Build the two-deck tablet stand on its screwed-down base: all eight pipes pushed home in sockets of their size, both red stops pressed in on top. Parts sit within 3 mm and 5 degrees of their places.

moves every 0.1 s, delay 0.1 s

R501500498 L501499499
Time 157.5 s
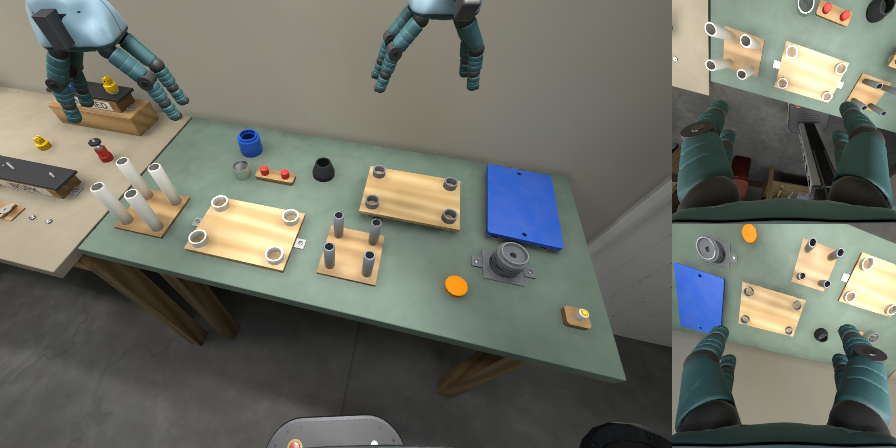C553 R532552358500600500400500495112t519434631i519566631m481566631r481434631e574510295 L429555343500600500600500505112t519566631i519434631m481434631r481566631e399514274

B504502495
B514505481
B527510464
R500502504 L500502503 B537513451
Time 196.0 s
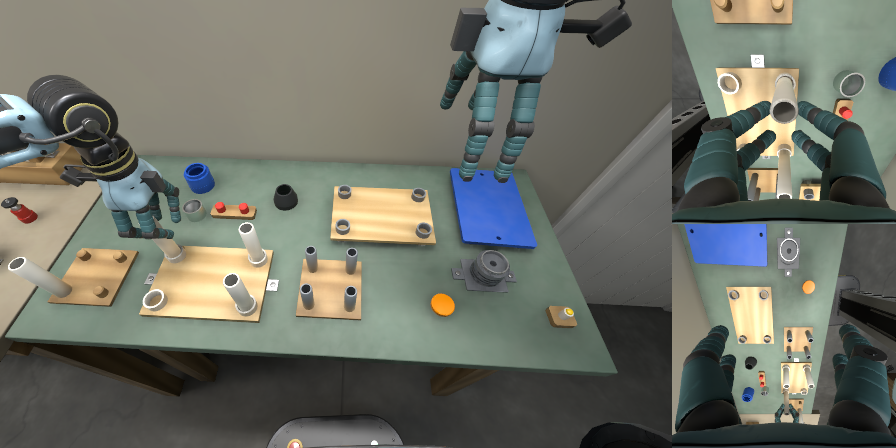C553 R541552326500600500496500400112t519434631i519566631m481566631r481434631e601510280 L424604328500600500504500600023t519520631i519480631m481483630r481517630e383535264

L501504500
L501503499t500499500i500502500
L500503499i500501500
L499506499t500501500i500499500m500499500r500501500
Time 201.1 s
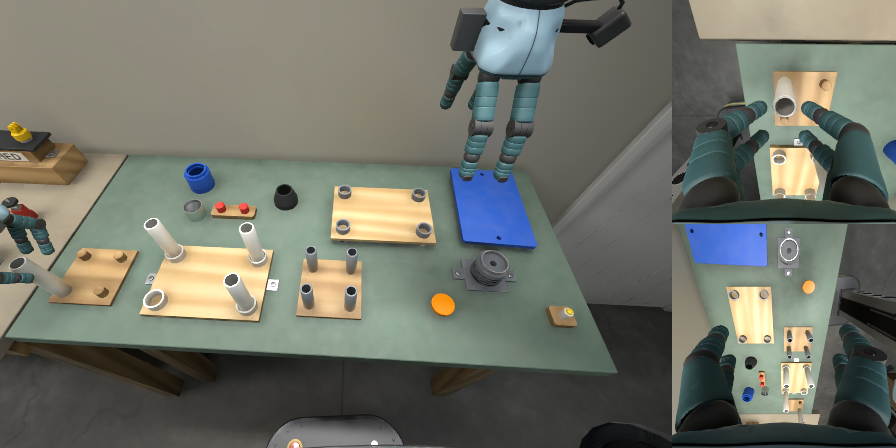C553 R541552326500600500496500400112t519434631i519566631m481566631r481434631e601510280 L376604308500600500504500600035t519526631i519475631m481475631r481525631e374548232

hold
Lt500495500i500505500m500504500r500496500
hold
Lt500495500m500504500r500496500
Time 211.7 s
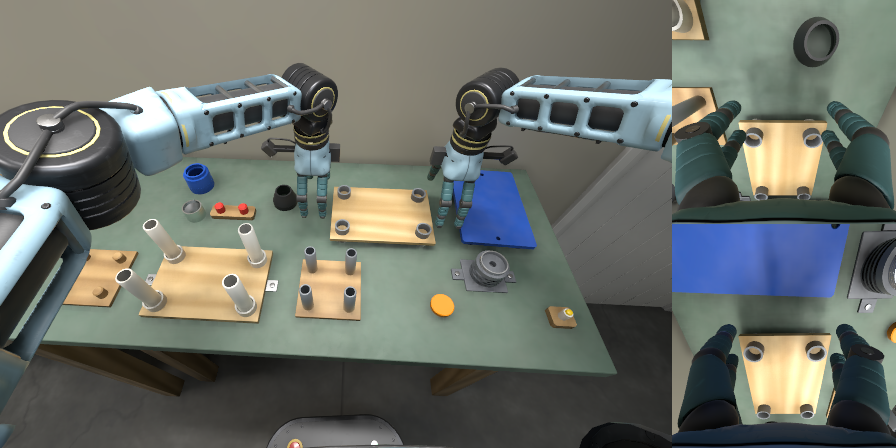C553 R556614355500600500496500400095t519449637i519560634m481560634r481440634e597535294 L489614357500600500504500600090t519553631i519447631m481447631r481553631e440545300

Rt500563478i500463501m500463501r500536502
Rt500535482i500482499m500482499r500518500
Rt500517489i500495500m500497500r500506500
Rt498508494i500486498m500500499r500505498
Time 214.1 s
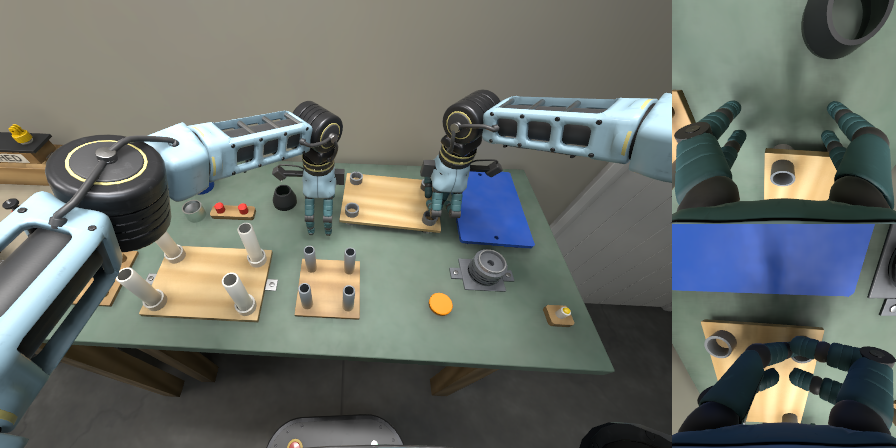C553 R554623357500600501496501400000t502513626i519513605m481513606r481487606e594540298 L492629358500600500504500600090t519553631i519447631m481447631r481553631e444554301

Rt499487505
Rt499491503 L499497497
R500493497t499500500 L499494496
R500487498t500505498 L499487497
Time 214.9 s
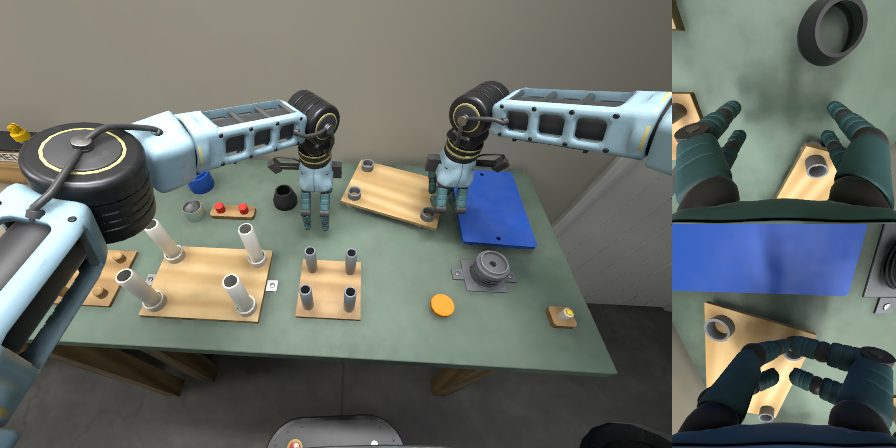C553 R555618356500600502494502400000t501500633i519513605m481513606r481487606e597537295 L490623357500600500505500600090t519553631i519447631m481447631r481553631e441550300

R496465469499512500500 L493452496500513500500
R496470469498512500500 L493456496500513500500
R496477475498510500500 L494466497500510500500
R497486484 L496479498
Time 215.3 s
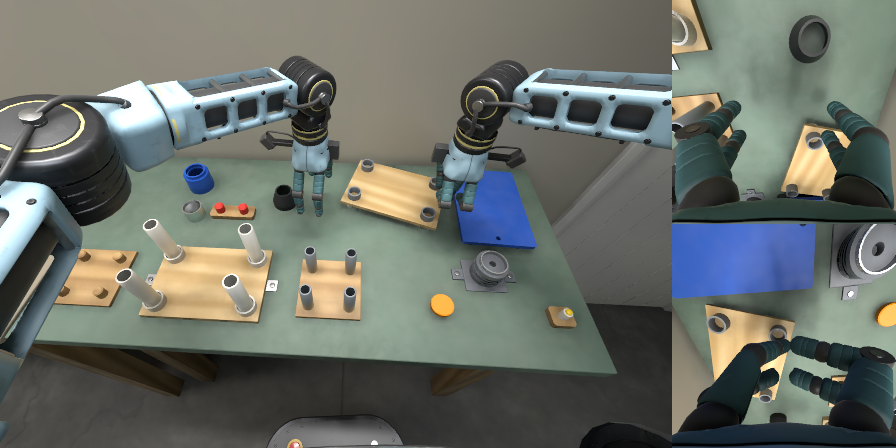C553 R555608350500600502485502401000t501500632i519513605m481513606r481487606e602532290 L489611357500600500515500599090t519553631i519447631m481447631r481553631e437543300

L498490499499503500500
R499497496 L499496499
R499498498500501500500
hold
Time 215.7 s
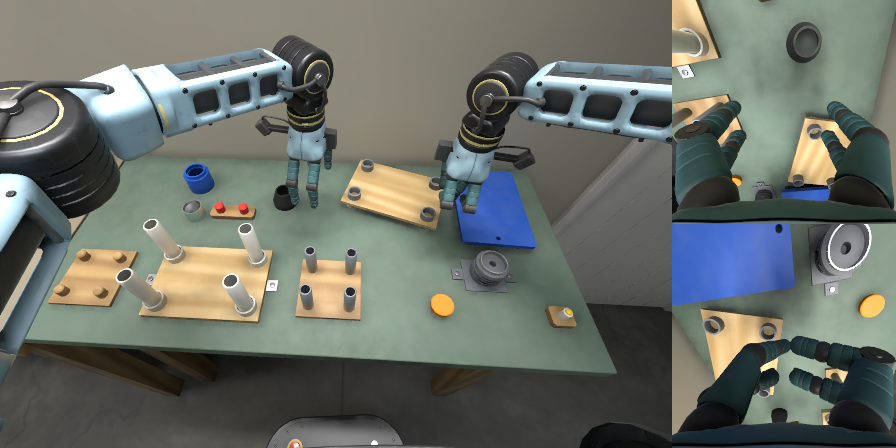C553 R554604345500600501478501402000t501500632i519513605m481513606r481487606e604531289 L488604356500600500522500598090t519553631i519447631m481447631r481553631e437540300

hold
hold
B502500498
B510501494
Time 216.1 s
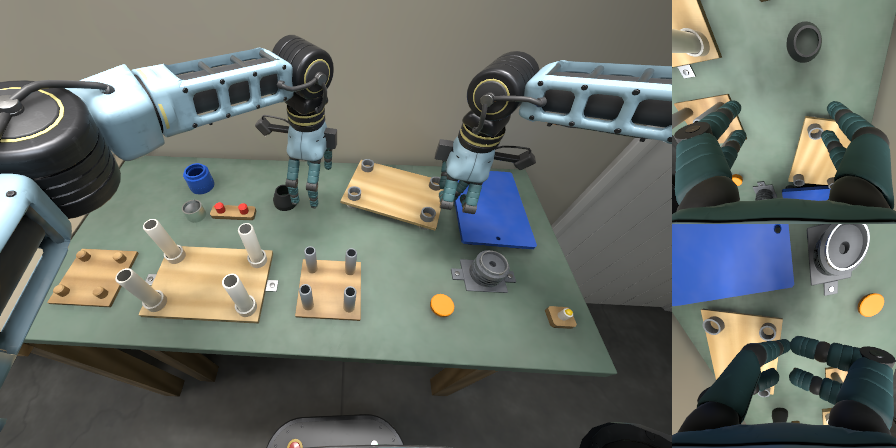C553 R554604345500600501478501403000t501500632i519513605m481513606r481487606e604530289 L488604356500600500522500598090t519553631i519447631m481447631r481553631e437540300

B522501487
B534502480
B541502476
B541503476
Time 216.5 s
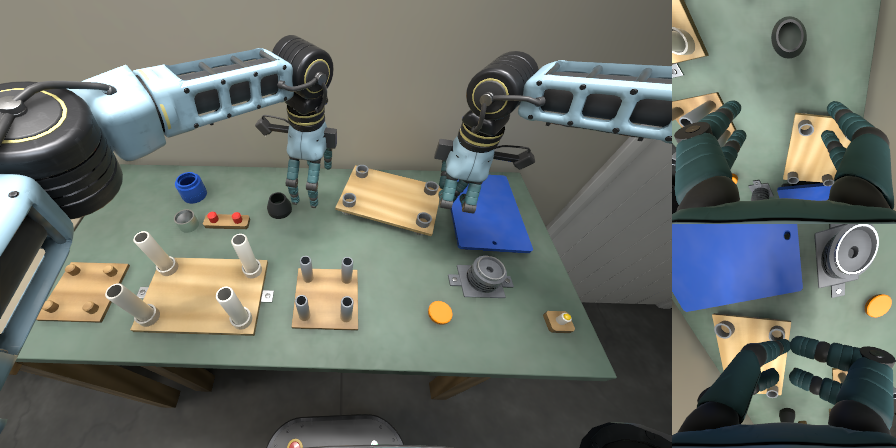C553 R554603346500600501478501403000t501500632i519513605m481513606r481487606e604531292 L488604357500600500522500598090t519553631i519447631m481447631r481553631e438541304

B535502479
B525502485
B512501493
L499497495501500500500
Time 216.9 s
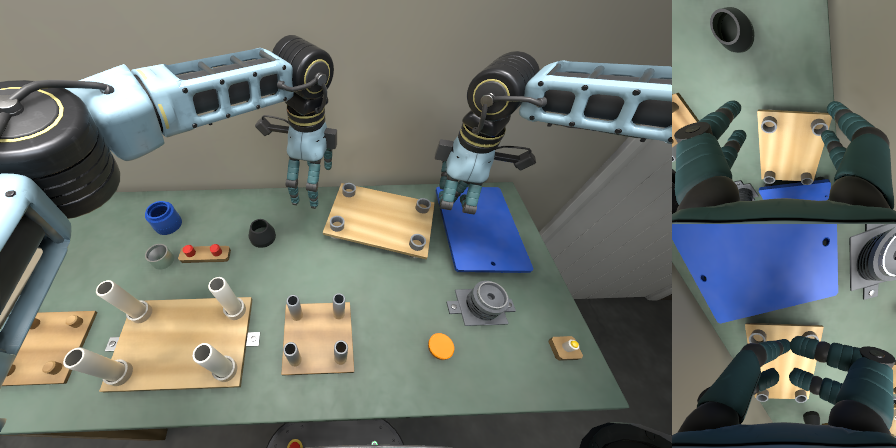C553 R554604344500600500478500403000t501500632i519513605m481513606r481487606e604530286 L488605355500600499522501598090t519553631i519447631m481447631r481553631e436540298

hold
hold
hold
hold
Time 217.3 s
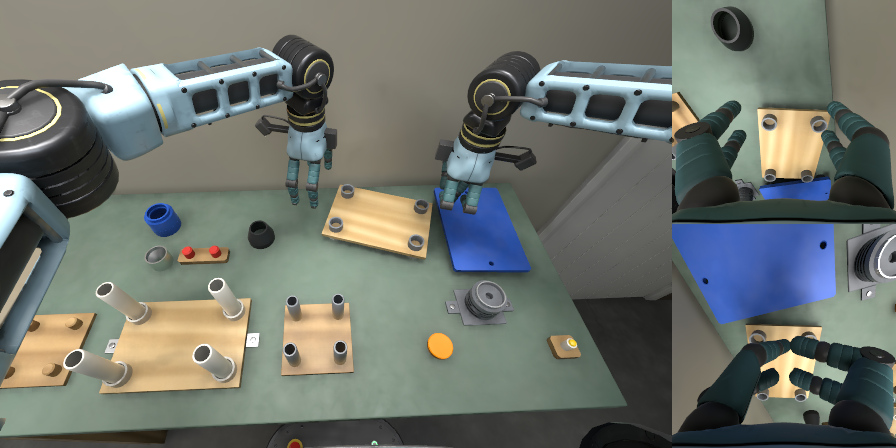C553 R554603345500600501478501403000t501500632i519513605m481513606r481487606e604530289 L488604356500600500522500598090t519553631i519447631m481447631r481553631e436540300

hold
hold
hold
R499509498500501500500 L499509499500501500500
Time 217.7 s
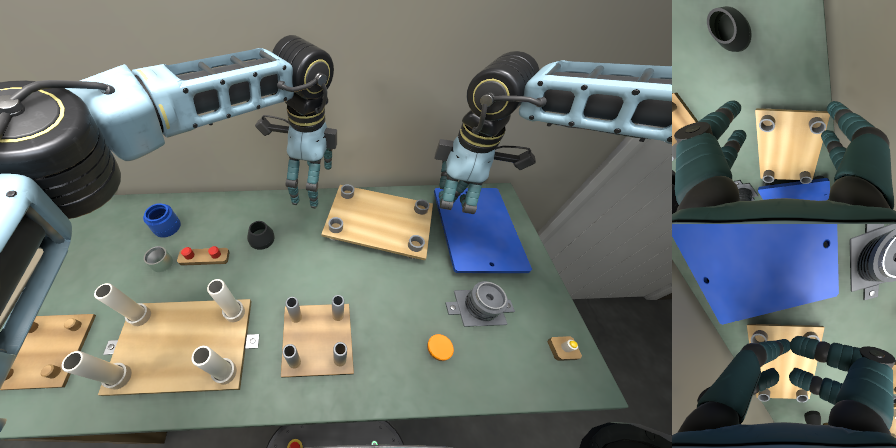C553 R554604345500600501478501403000t501500632i519513605m481513606r481487606e604530288 L488604356500600500522500598090t519553631i519447631m481447631r481553631e437540299

R499519498500502500500 L499519502500502500500
R498528498 L499528503500503500500
R498529498499503500500 L500528503501503500500
R498521498 L499521501
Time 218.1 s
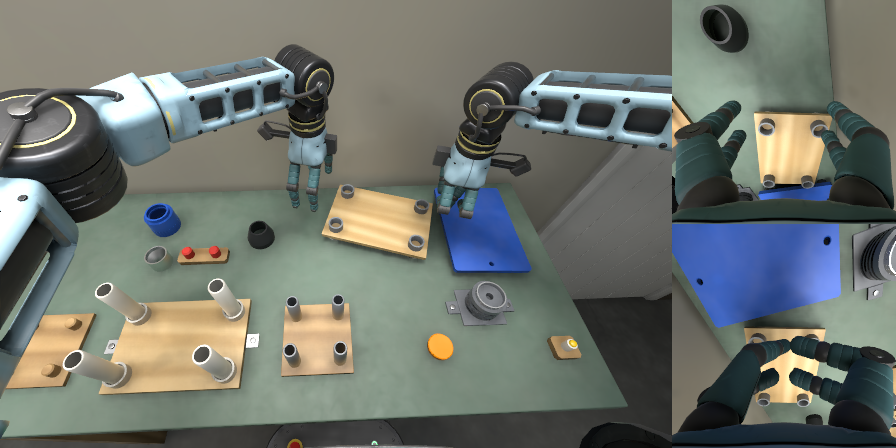C553 R554608345500600501476501403000t501500632i519513605m481513606r481487606e603532289 L488609357500600500523500597090t519553631i519447631m481447631r481553631e438543300

R499512497
L499504499500501500500
hold
hold
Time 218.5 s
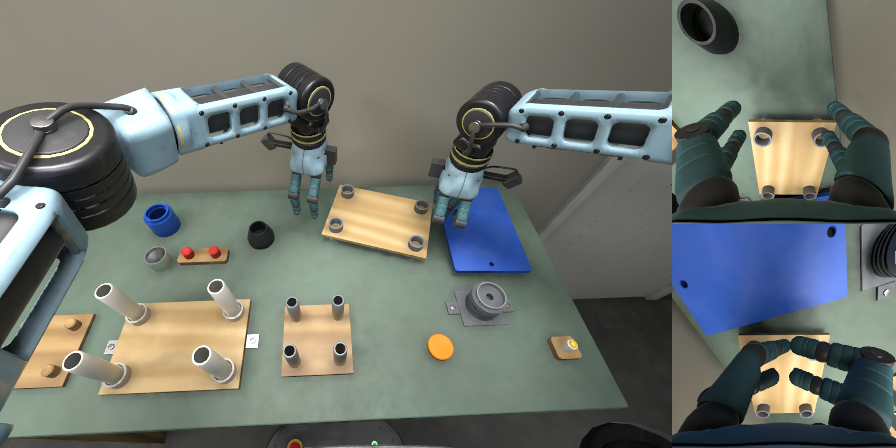C553 R554614344500600500474500403000t501500632i519513605m481513606r481487606e603534290 L488614358500600500525500597090t519553631i519447631m481447631r481553631e438545300

hold
hold
R499509499 L498510498
R499520500501500500500 L498521498
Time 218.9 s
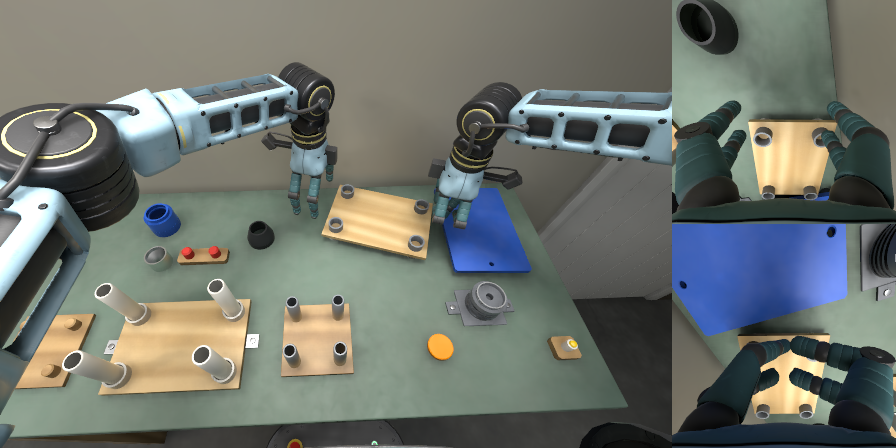C553 R554614344500600500474500403000t501500632i519513605m481513606r481487606e603534290 L488614358500600500526500597090t519553631i519447631m481447631r481553631e439545300

R499532500 L498532498
R499536500 L499537499
R497532500 L501533498
R494525499 L503525498
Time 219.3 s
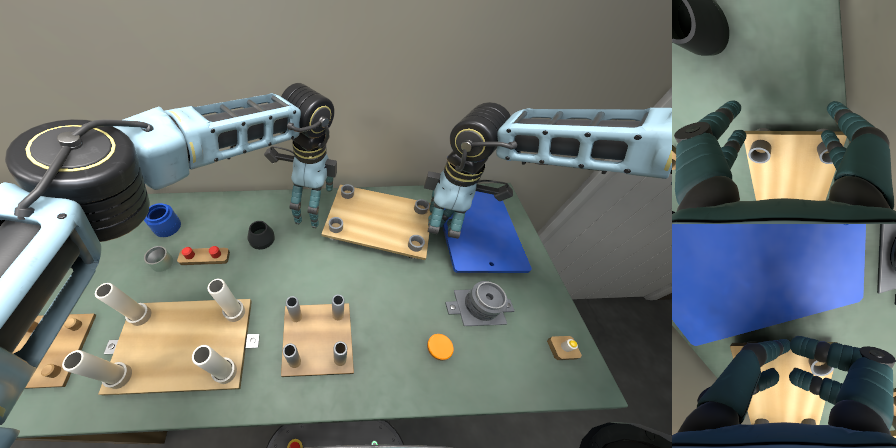C553 R554623344500600500474500403000t501500632i519513605m481513606r481487606e602537292 L488623358500600499526501597090t519553631i519447631m481447631r481553631e440550300

R492515500 L506515496501500500500
R490507501 L508507496
L507503496
R494498500 L504498498
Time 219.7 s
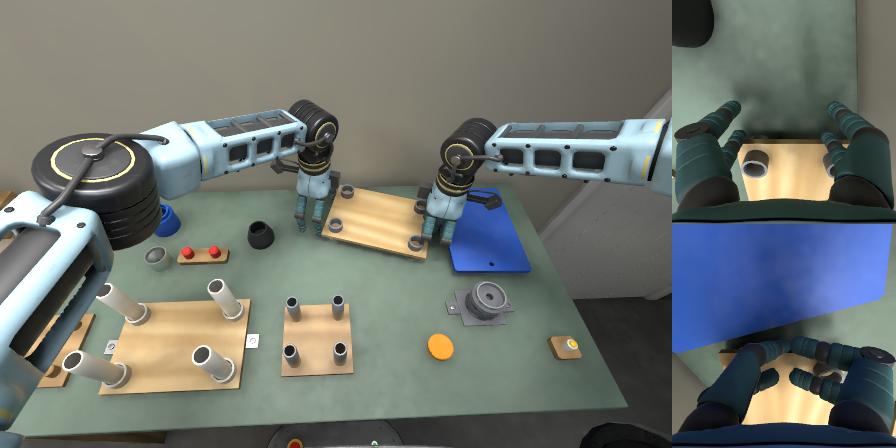C553 R552628345500600500474500403000t502500632i519513605m481513606r481487606e599540294 L490629357500600500526500597090t519553631i519447631m481447631r481553631e442553300

R496489500 L503489498
R496478500 L502478497
R494462499500498500500t498501499e500481497 L499463494500499499500
R490451496500497500500e500478496 L494452488500497499500
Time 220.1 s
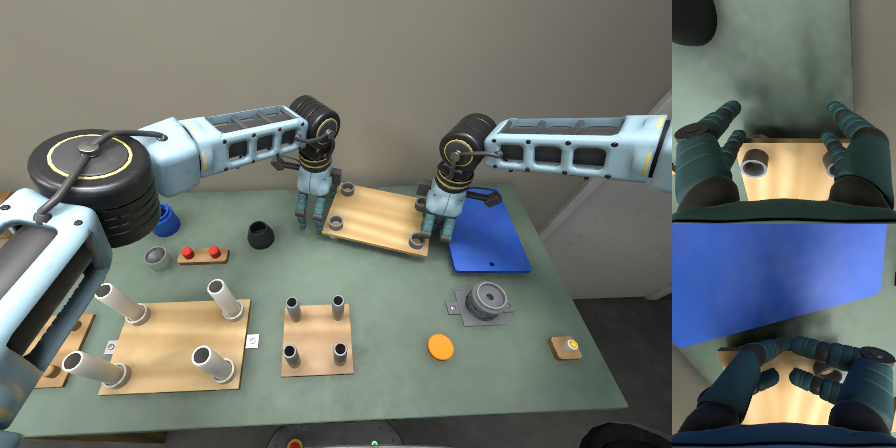C553 R551625345500600500474500403000t503500633i519513605m481513606r481487606e599540294 L490626357499600500526500597090t519553631i519447631m481447631r481553631e442552300

R481446491500495500500t497501499 L484447480500496499500r500501499
R472449485500495500500 L475449473500496499500
R463456479500495500500t497501498 L466456467500496499500
R457464474500495501500t496501498 L460464463499496499500
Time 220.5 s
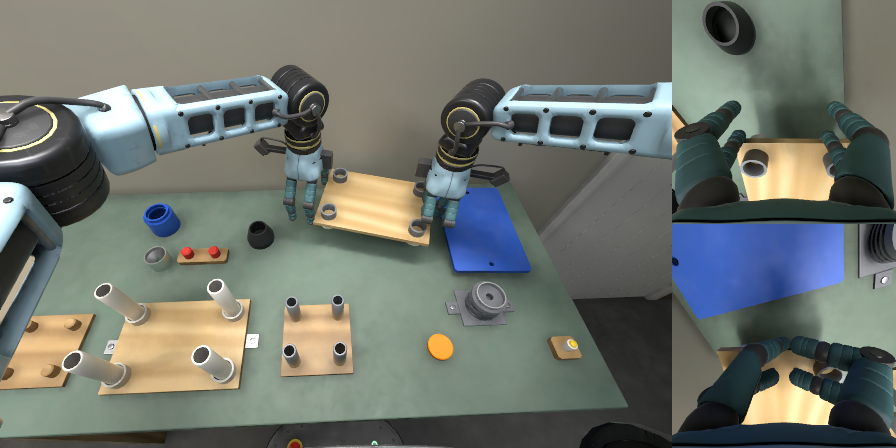C553 R546611343501600500478500402000t504500634i519513605m481513606r481487606e599533292 L485611352500600501522499598090t519553631i519447631m481447631r481553631e432543299

R452471470500495501500t496501498 L456472460499496500500
R450477468500496501500t496501498 L454478459499496500500m500500501r500502500
R449481467500496501500t496501498 L453481458499496500500
R448483466500496501500t495501497e473486511 L452483457499496500500e448489468
